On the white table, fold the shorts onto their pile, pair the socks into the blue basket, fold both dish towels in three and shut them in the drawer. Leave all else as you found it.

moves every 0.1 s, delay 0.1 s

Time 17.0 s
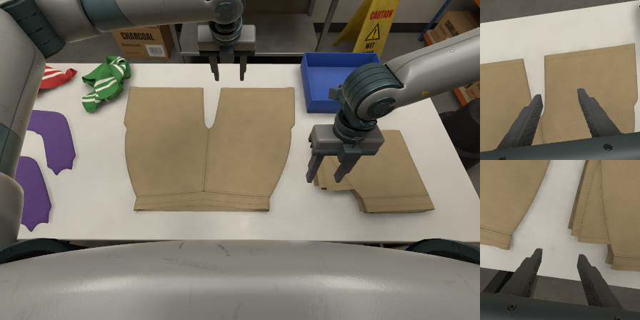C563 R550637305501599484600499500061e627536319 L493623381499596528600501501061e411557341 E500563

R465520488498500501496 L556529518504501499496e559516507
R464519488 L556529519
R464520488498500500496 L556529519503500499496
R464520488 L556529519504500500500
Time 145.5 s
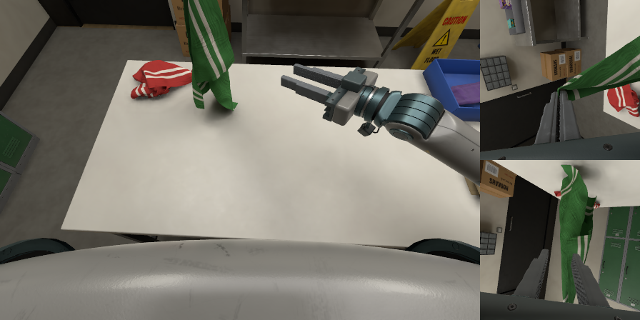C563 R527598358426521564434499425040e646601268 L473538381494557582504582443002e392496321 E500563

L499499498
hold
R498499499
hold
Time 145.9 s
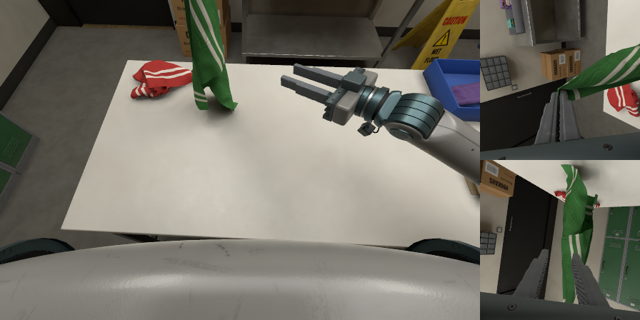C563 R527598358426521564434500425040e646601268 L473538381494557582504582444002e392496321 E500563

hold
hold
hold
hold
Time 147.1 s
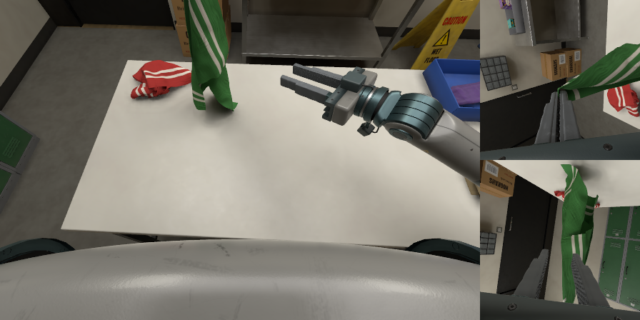C563 R527598358426521564434500425040e646602268 L473538381494557582504582444002e392496321 E500563

hold
hold
hold
hold
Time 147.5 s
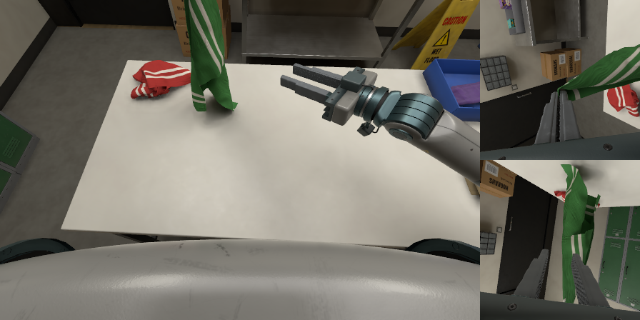C563 R527598358426521564434500425040e646602268 L473538381494557582504582444002e392496321 E500563

hold
hold
hold
hold
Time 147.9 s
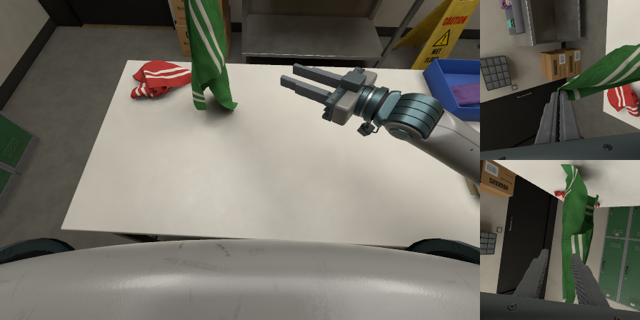C563 R527598358426521564434500425040e646602268 L473538381494557582504582444002e392496321 E500563

hold
hold
hold
hold
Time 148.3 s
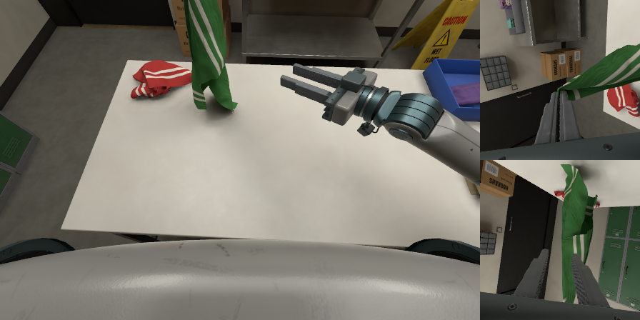C563 R527598358426521564434500425040e646602268 L473538381494557582504582444002e392496321 E500563

hold
hold
hold
hold
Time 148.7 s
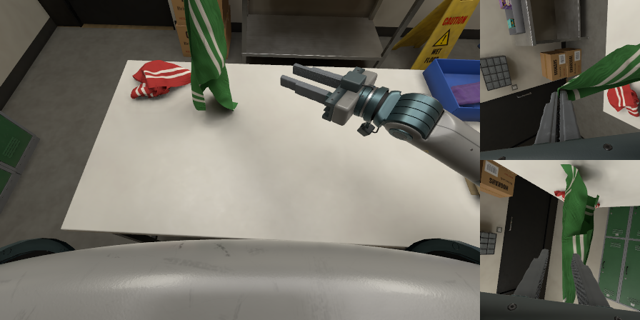C563 R527598358426521564434500425040e646602268 L473538381494557582504582444002e392496321 E500563

hold
hold
hold
hold
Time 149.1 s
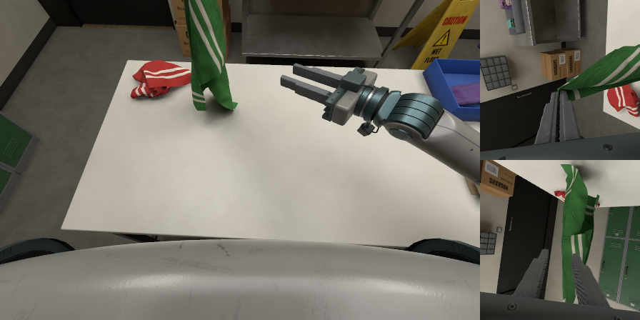C563 R527598358426521564434500425040e646602268 L473538381494557582504582444002e392496321 E500563

hold
hold
hold
hold
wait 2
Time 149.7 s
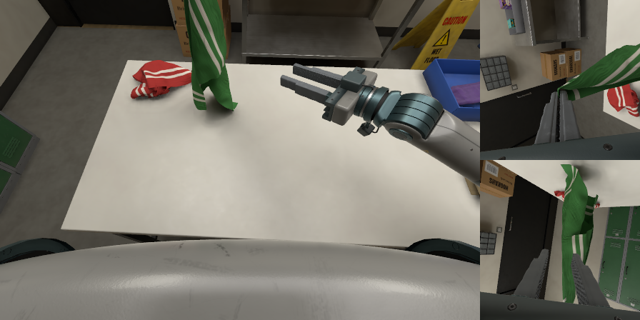C563 R527598358426521564434500425040e646602268 L473538381494557582504582444002e392496321 E500563

hold
hold
R492507499500498499500
R483515499499496498497
R472527499498494496500
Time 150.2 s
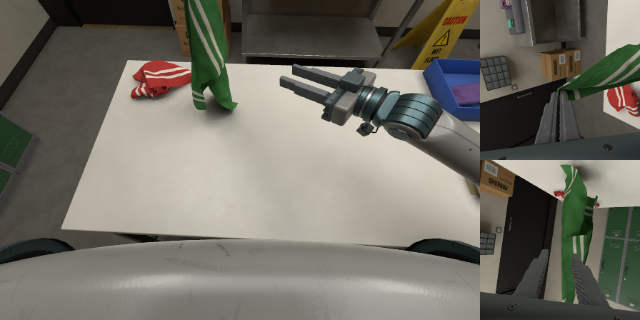C563 R526599358426521563435500424039e645602268 L473538381494557582504582444002e392496321 E500563

R464534499497492495500
R458539498497491495500
R457542498497491494497e475515530
R456543498496491494500
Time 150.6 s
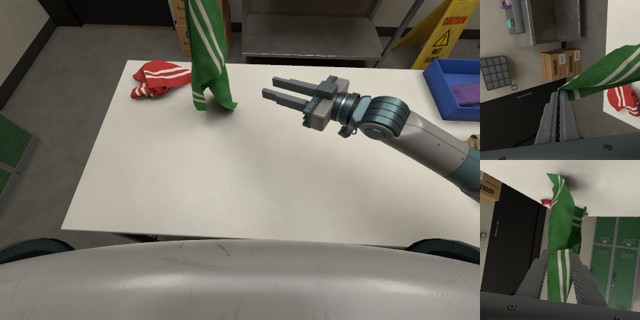C563 R515610358422526556442501419035e640607275 L473538381494557582504582443002e392496321 E500563

R456542498496490494500
R456541500496490494500
R457540502497490494500
R457538507498493495500
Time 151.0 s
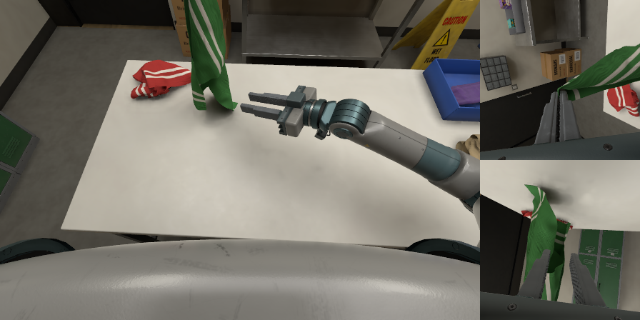C563 R501624358418534546451500413034e631611284 L473538381494557582504582444002e392496321 E500563

R457536511498495497497e463515528
R457534517499498498497e459517526
R458531520
R464525519
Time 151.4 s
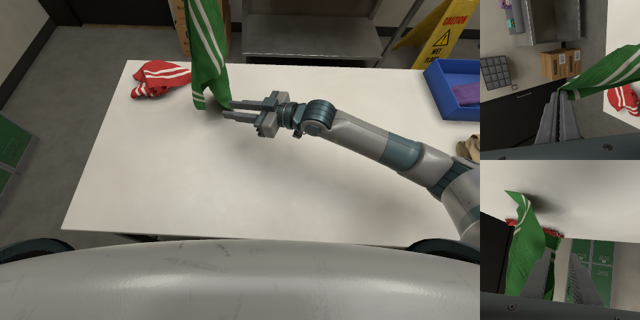C563 R487636362417537541456500410031e619616294 L473538381494557582504582444002e392496320 E500563

R473518515
R484510509
R493504504500500500500
R498501501
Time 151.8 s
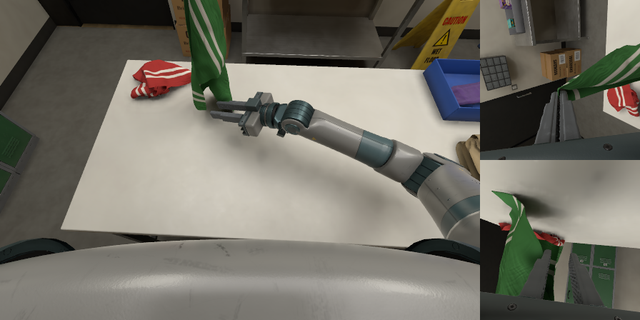C563 R478642367417538541456501410031e609620298 L473538381494557582504582443002e393496320 E500563

hold
hold
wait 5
R493500501
R485502504
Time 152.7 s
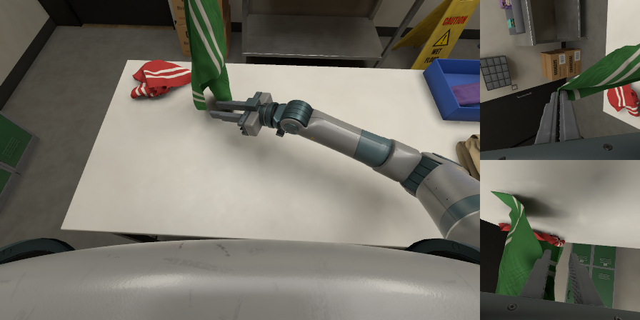C563 R478643368417537541456500410031e609621299 L473538381494557582504582444002e392496320 E500563

R478504506
R476505507
R475505507
R477504507
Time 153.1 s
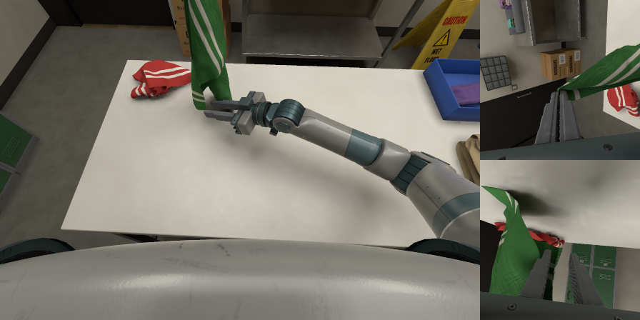C563 R473644369417537541456500410031e603622301 L473538381494557582504582443002e392496320 E500563

R484503505
R491501502
hold
hold
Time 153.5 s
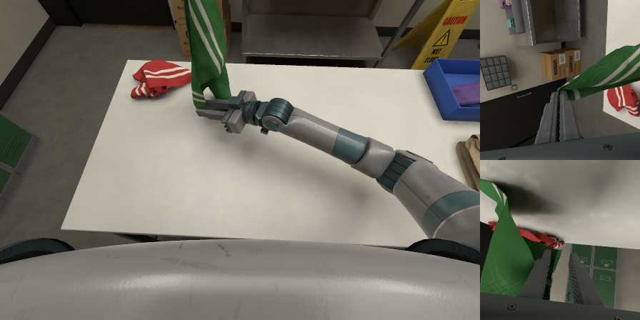C563 R467645372417537541456500410031e597624302 L473538381494557582504582443002e393496320 E500563

hold
R500499499500500500481
hold
hold
hold
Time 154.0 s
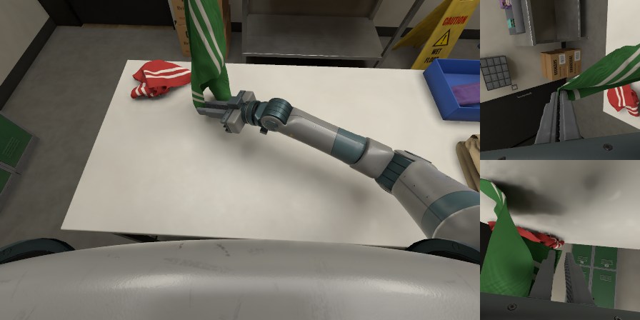C563 R466645372417537541456500410012e597624303 L473538381494557582504582444002e392496320 E500563

R500499499500500500488
hold
hold
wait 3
R506496493500500499500 L500500498497499497500
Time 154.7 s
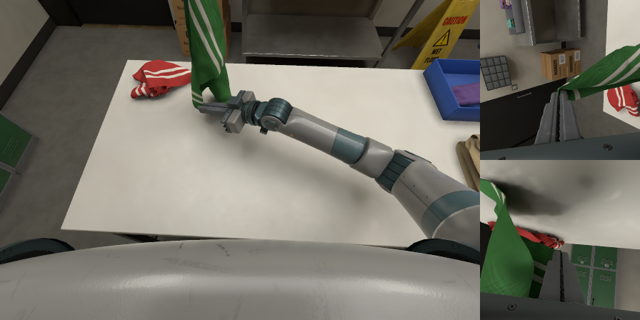C563 R466645372417538541456500410002e597624303 L473538381494557582504582444002e392496320 E500563

R513493486500500497500e513496496 L499502497495497495500
R522490476500500495500e522495492 L498504496491494491500
R528487470500499494500 L498505496489492489500
R533486468500499493500 L497506496487491487500
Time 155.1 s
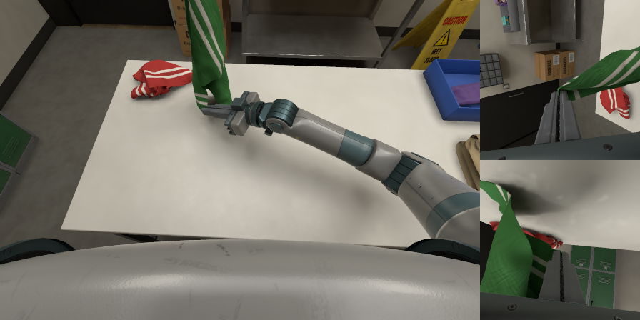C563 R471644367418541541456502410002e600624301 L473539380495562578511578439002e392497320 E500563

R534484470500499492500 L497506496487491486500
R534483475500499491500 L497507496486491486500
R533482481500499490500 L496507497486491486500e493508501
R533482488500498489500 L496506498486490486500
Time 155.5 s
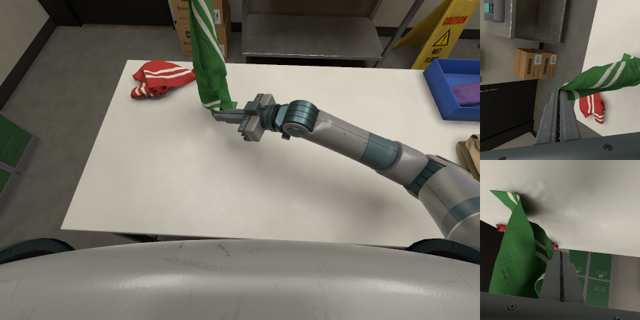C563 R480639359421547540457505410002e610621297 L471541380497572569527567431002e390499321 E500563

R534481493500498488500 L495506499486490486500
R534480497501498488500 L495506499486490486500
R533480498501499488500 L495506500487491486500
R533480499500499488500e520464514 L496505500487491486500
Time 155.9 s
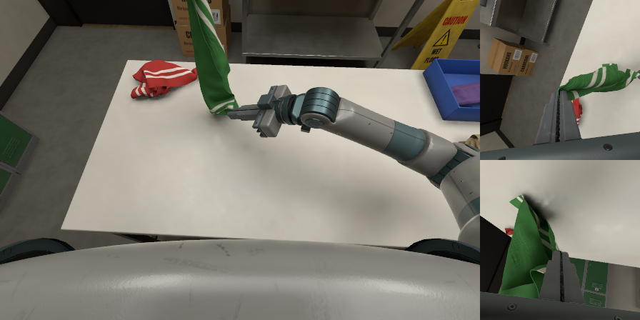C563 R493633356428557539460511409002e618612300 L470544379503584555546547425002e387502321 E500563

R534480499500499488500 L496505499487490485500
R534479499500498488500 L496505499486490485500
R534479499500498488500 L496505499486490486500
R534479499501498487500 L496504500486491486500
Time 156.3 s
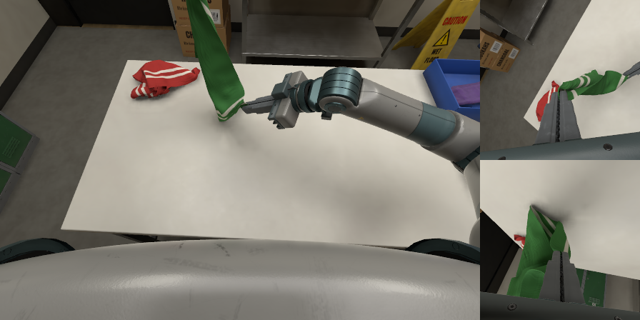C563 R504626356436566539463517409002e625601303 L469546380512590542560527425002e384507321 E500563

R534479499501499487500 L496504500486491486500
R534479499500499488500 L496503500487490486500
R534478499500499488500 L497504500487490486500
R534478501500499488500 L497505500487490486500
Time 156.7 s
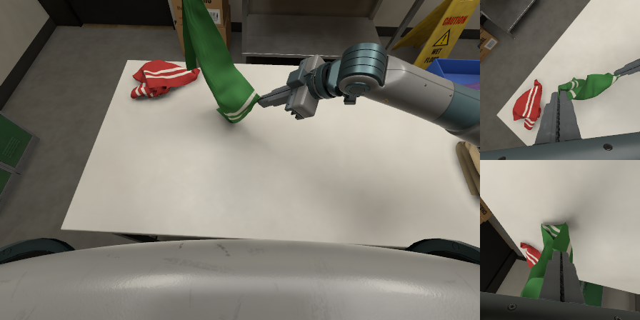C563 R515620356445574538467522408002e630590305 L467548380522593530571505430002e382511322 E500563

R534478503500499488500 L497507501486491486500
R534477506500498487500 L497510502486491486500
R534475510500498487500 L498513503486491486500e492519501
R535473515501498487500 L498517504487490486500
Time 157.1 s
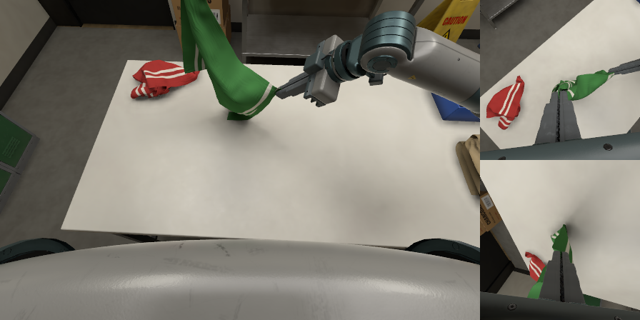C563 R526613357455581537471526408002e634580306 L467551381534592518577483438002e379517322 E500563

R535471519501499487500e504466508 L498520505487490486500
R535470521501499486500 L498523506486490486500
R535470523500499486500 L499524506486491485500
R535470523500499486500 L499524507486490485500
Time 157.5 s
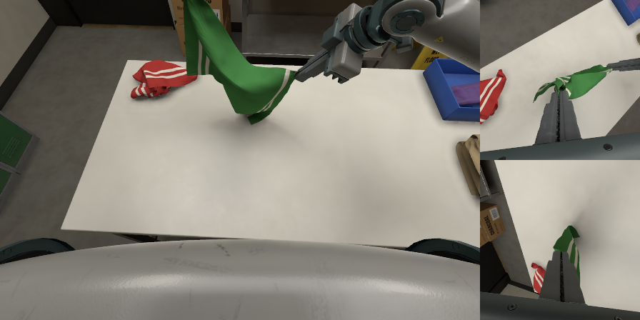C563 R536605363465586537476530408002e636569308 L466556383545589510579465449002e376524322 E500563

R535469524500499486500 L498524507487490486500
R535469523501498486500 L498523507487490486500
R535468523501498486500 L499523507487491486500
R536469523501499486500 L499523508486490486500
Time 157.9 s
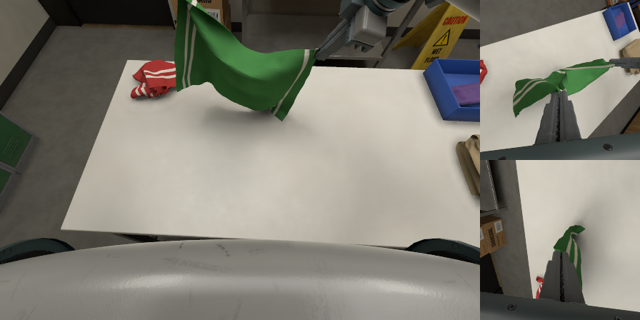C563 R548595371478591537483533407002e635560311 L466564385558581502576446465002e373534322 E500563

R536468524501499486500 L498523508486490486500
R536469524501499486500 L498523508486490486500
R534469523501499487500 L498522507487491486500
R529474519501499489500 L499518506489492488500
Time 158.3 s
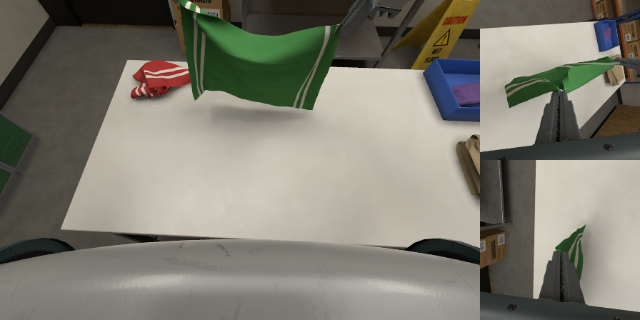C563 R561584380493593537490536407002e634552313 L465573388572569497568429485002e371543321 E500563

R522479514501499491500 L499513505492494491500e499516499
R514487508 L499508503495496495500
L500503500
L500500499499499499500
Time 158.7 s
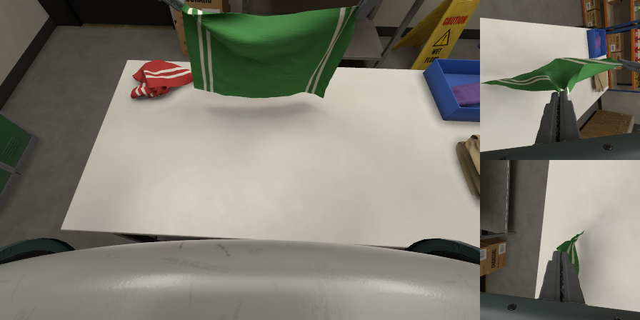C563 R568578384502593537495537407002e633547315 L465578390578562495562421496002e370550320 E500563

hold
hold
hold
hold
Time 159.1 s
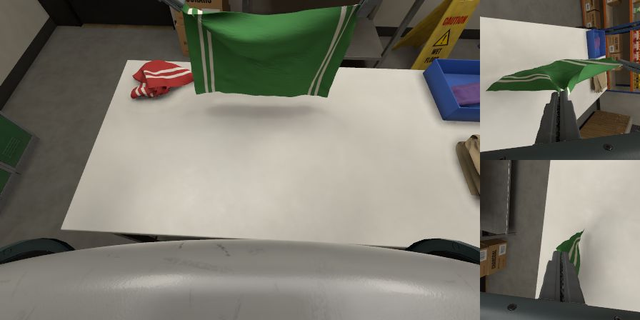C563 R568578385502593538495538407002e633546315 L465578390579561496561421497002e369550320 E500563

hold
L501499498
hold
L501499498
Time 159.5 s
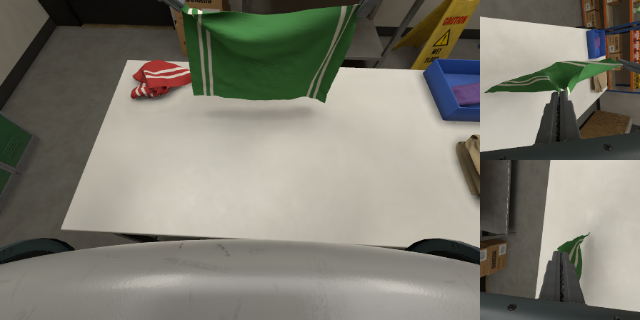C563 R568578385502593538495538407002e633546315 L465578390579561496561421497002e369550320 E500563

hold
hold
hold
hold
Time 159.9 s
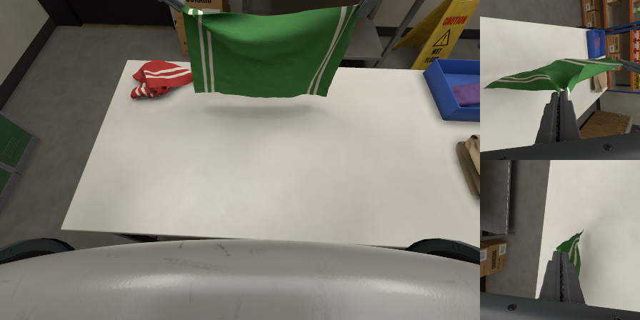C563 R568578385502593538495538407002e633546315 L465578390579561496561421497002e369550320 E500563

hold
hold
hold
hold
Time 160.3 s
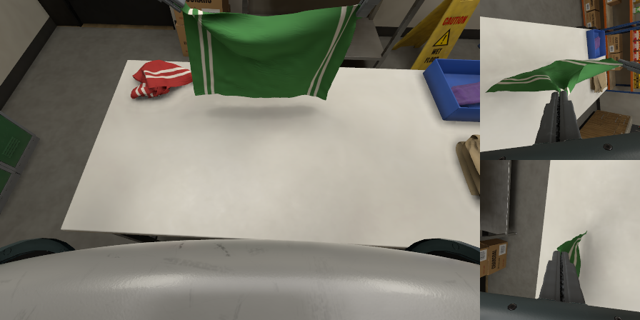C563 R568578385502593538495538407002e633546315 L465578390579561496561421497002e369550320 E500563

hold
hold
hold
hold
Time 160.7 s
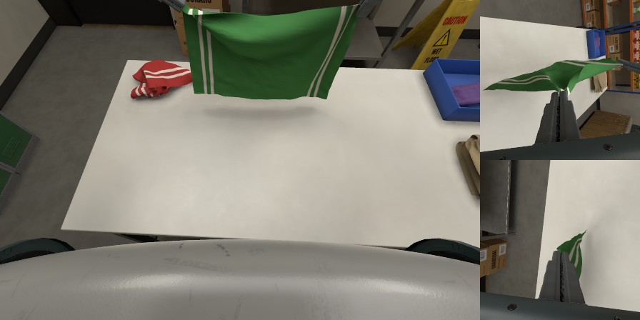C563 R568578385502593538495538407002e633546315 L465578390579561496561421497002e369550320 E500563

hold
hold
hold
hold
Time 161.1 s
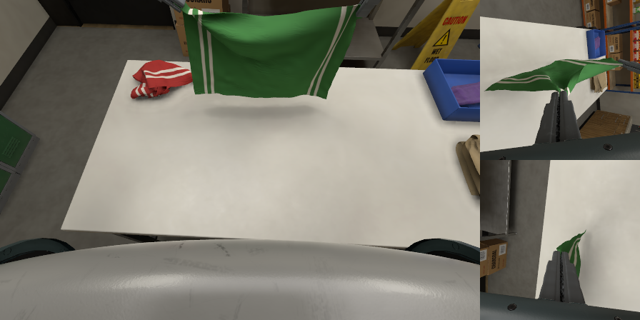C563 R568578385502593538495538407002e633546315 L465578390579561496561421497002e369550320 E500563

hold
R501504506499499500500 L500504505
R502511514499497500500 L500510512500500501500
R503519525498495500500 L500518522500500502500
R504526532498494500500 L500524528
R504530529497494500500 L500529525501500502500
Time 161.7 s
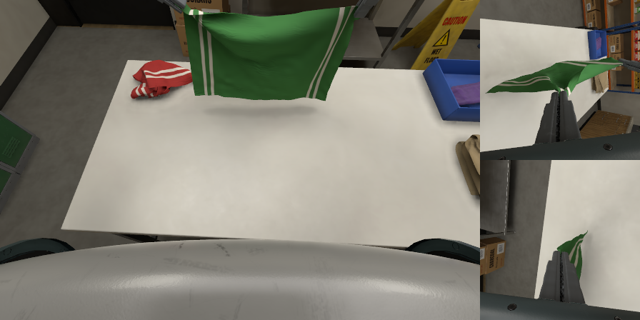C563 R569580388501593537496537407002e632548316 L465580393578562495562421497002e372551323 E500563

R503533520497495499500 L500532516501500502500
R501534501496497499500 L499534498
R500535484494498499500 L498535482e489516490
R498536470493499500500 L497535470
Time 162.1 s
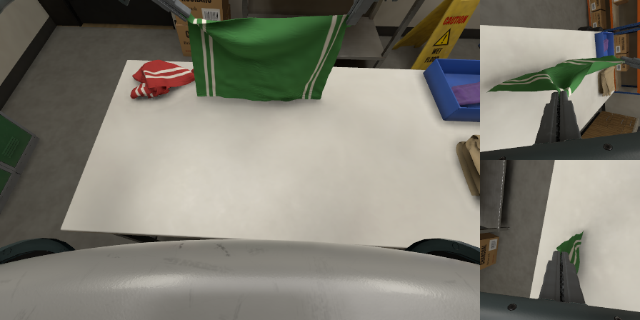C563 R570592396499595532502532405002e629552317 L465591400577564495564423496002e377556325 E500563

R498535464493499500500 L497535463
R498535461494500500500 L498535461
R498534460494500500500 L498535459
R498535459495500500500 L498534459
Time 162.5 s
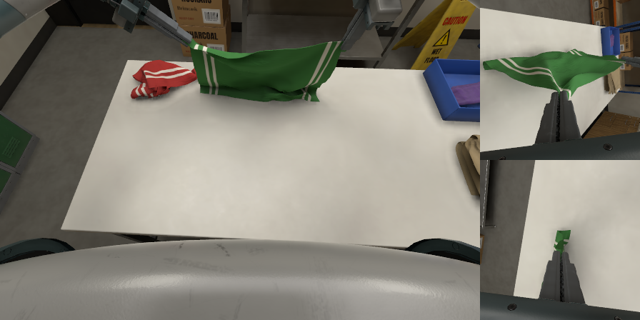C563 R569604386499597525503525403002e632558315 L464603390577564496564423496002e369561319 E500563

R498534458496500500500 L498534459
R498534458496500500500 L498534459e482512479
R498534458e512514484 L498534459e483512479
R498535459497500500500e512512484 L498534459
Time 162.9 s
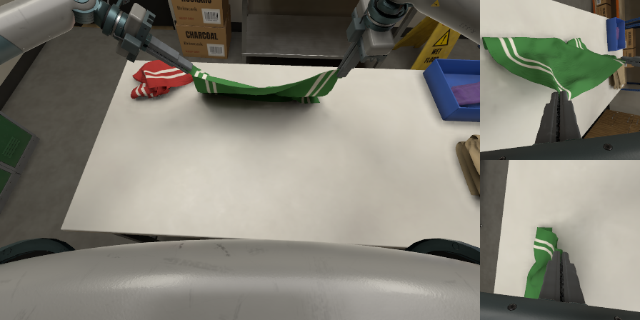C563 R569614375500598521503521402002e636563309 L464613379577564496564423496002e362567311 E500563

R498535460e510515484 L498535459
R498535459498500500500e509516484 L498534459
R498534459 L497534459
R498534459 L498534459
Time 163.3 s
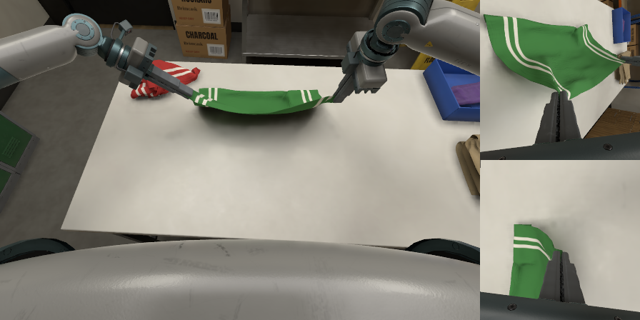C563 R568625362500598519503519402002e640568304 L463625366577564496564423496002e356570303 E500563

R498534459 L498534459
R498534459499499501500 L498534459
R498534459 L498534459
R498534459 L498534459
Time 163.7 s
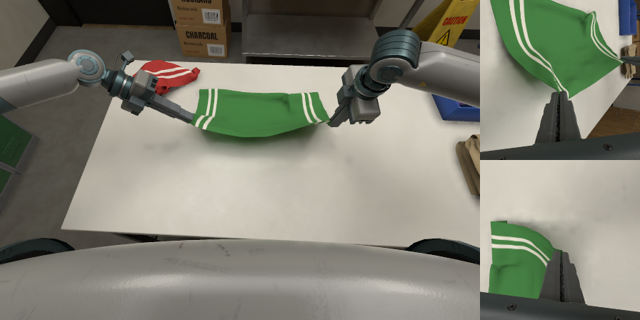C563 R567638348500598518503518402002e644573298 L462637351577564496564423496002e352574296 E500563

R498533459502500500500 L498533460
R498533460505500500500 L498532460
R498532460508500500500 L498532460e493507484
R498531460510500500500 L498532460e494507485
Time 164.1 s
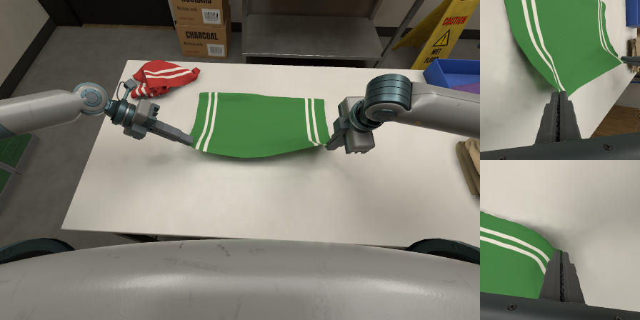C563 R567648337500598519503519402002e646579291 L462647340577564496564423496002e349578289 E500563

R498530461510500501500 L498530461e495507485
R498525467509500501500 L498525467499500501500e496508487
R498519475507500501500 L499519474e498507490
R499512485 L499512485e499504495
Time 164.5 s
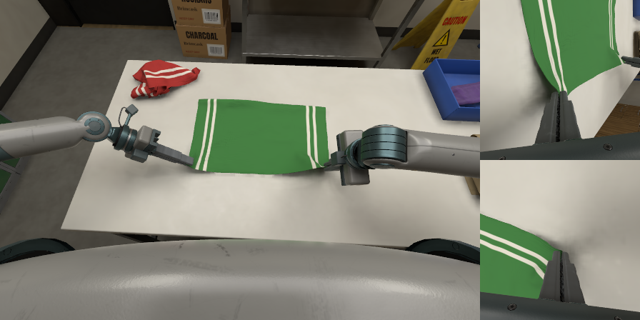C563 R566660323499595530503530405002e648586282 L461659326577564496564423496002e346580284 E500563

L499506492500500500500
L500502497
hold
hold
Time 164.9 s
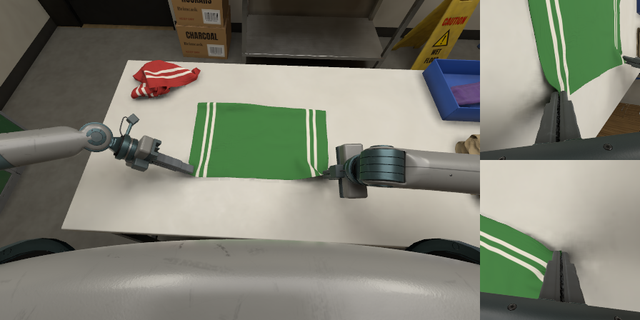C563 R566663320499594534503534406002e649588279 L461662323577564495564423497002e346582282 E500563

hold
hold
R500501499500500500510 L500498499500500500510
R500501499500500500508 L500497499500500500508
L500496499
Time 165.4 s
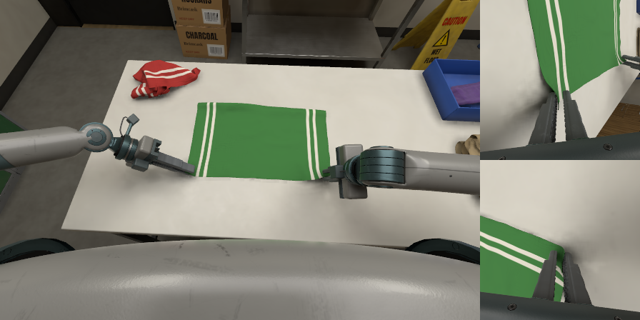C563 R566663319499594534503534406012e649588279 L461662323577564495564423497012e346582282 E500563

hold
hold
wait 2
R500499499
hold
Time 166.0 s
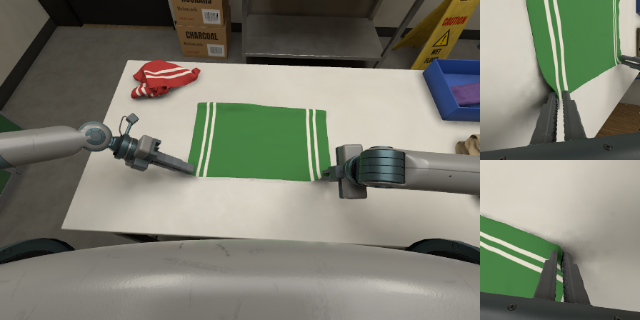C563 R566663320499594534503534406010e649589279 L461661323577564495564423497010e346581282 E500563

hold
R501494499495499500508 L495494499500500500508
R502488500491499500510 L490487500500500500510
R502476503487499499500 L483477500
R499468507485498499503 L480470500500500501503
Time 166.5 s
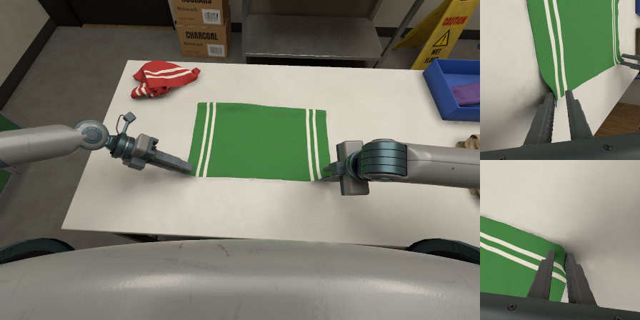C563 R566661320499596529504529404020e649587280 L459659323577564495564423497020e345580281 E500563

R491467517488492498500 L488472500501500505500
R482472527492484498503e483485540 L500478499501500510503
R474479535495479498500 L512485498501500513500
R471484540497476498500 L519489498501500514500
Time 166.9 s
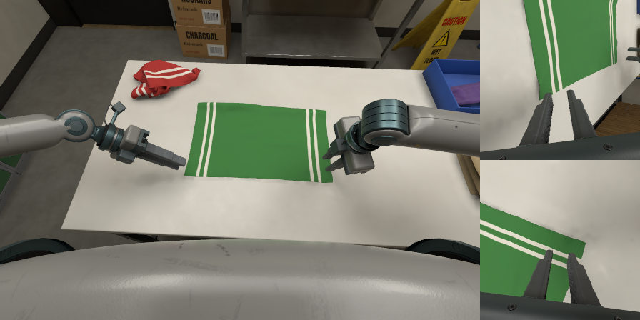C563 R564652324499599517511517402026e646581290 L455651323574568496568426496026e342574279 E500563

R469486542498476498500 L522490498501500514500
R469486542498476498505 L523491498501500514505
R468486542498476498500 L523490498501500514500e523498541
R468487542498476498503 L523490498501500515503
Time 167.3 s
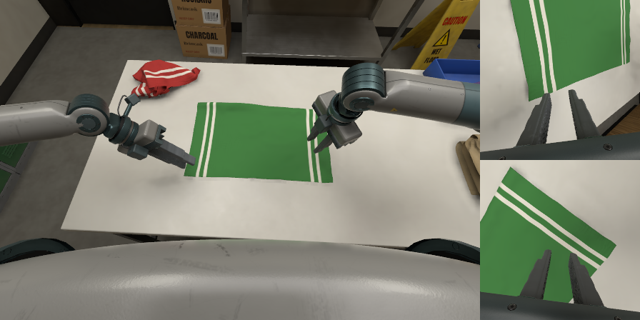C563 R553647339497599512540512409031e637579304 L463648322560580496580440495031e346573288 E500563

R468487542498475498500 L523490498501500515500
R468487542499475498500 L523490498501500515500
R467489541499476498500 L523492498501500514500
R465493540499476498504 L523494498501500514504
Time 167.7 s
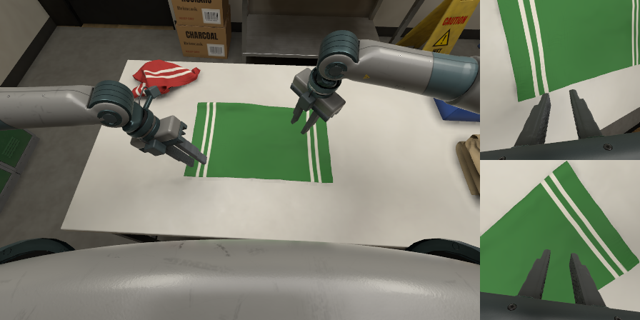C563 R543643353497600509564509424034e626576316 L470645322546589497589454495034e356572302 E500563

R460500538498476498500 L523501499501500514500
R456507537498476498500 L524506500501500515500
R453513535498476498500 L525511500501500515500
R451516535499476498503 L526513500501500514503
